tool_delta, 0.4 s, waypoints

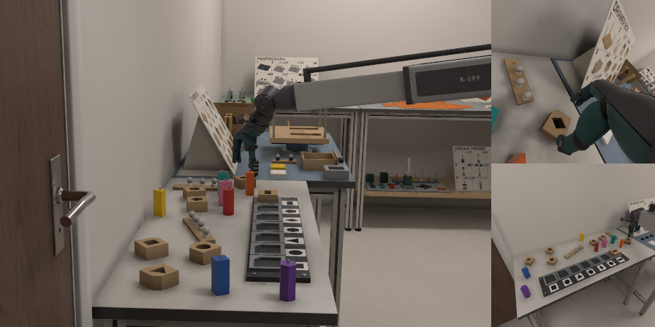R 1 424 1940, 0 100 0, -51 0 86, 69, tips 15 6 122, 24 90 123, 6 90 123, -9 32 79, -19 32 70. Base. Camera 504, 0 22 98, 100 -2 0

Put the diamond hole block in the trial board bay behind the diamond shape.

R500499533499499500501t500501500i500500500m500500500r500500499l500500500 B500500500
